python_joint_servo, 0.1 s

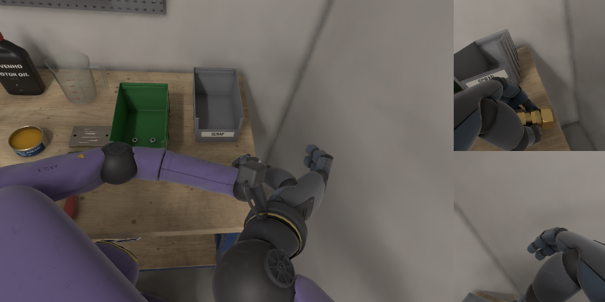R joints 116 44 -66 130 -118 92 -33, 456 -114 1338, 54 70 -47, 77 -63 -5, 83, tips 17 -11 104, 26 92 107, 7 92 107. L joints 79 -8 -86 50 30 -86 126, 645 -7 934, 32 -16 -93, -55 -83 -4, 16, tips 17 -32 104, 26 -63 106, 7 -63 106. Torso joints 361. Camera 210 -172 1669, 50 30 -81, 64 -76 11
right.servo_j([2.021, 0.762, -1.154, 2.271, -2.063, 1.602, -0.579])
right.gripper.move(0.083)
right.move_thumb(0.017, -0.011, 0.104)
right.move_index(0.026, 0.092, 0.107)
right.move_middle(0.007, 0.092, 0.107)
left.servo_j([1.374, -0.148, -1.508, 0.873, 0.516, -1.508, 2.192])
left.gripper.move(0.016)
left.move_thumb(0.017, -0.032, 0.104)
left.move_index(0.026, -0.063, 0.106)
left.move_middle(0.007, -0.063, 0.106)
torso.move(0.361)

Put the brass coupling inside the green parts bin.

right.servo_j([2.023, 0.761, -1.153, 2.270, -2.061, 1.603, -0.579])
left.servo_j([1.456, -0.114, -1.481, 0.960, 0.576, -1.594, 2.169])
left.gripper.move(0.001)
left.move_thumb(0.018, -0.040, 0.102)
left.move_index(0.026, -0.056, 0.105)
left.move_middle(0.007, -0.061, 0.106)
